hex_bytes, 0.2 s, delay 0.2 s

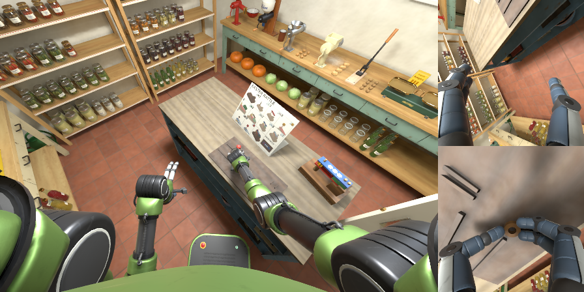R 98 978 484, 0 100 0, -12 0 -99, 18, tips 0 -18 129, 12 17 130, -12 18 130. L -202 717 280, 4 72 69, -4 69 -72, 126, tips 0 75 145, 12 -74 147, -12 -74 147. Base. Camera 987, 0 84 54, 100 0 0

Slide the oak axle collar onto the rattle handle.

7F08077F6800800800CD48007EE804800800800800800800800800800800800800000800800800800800800800800800800800800
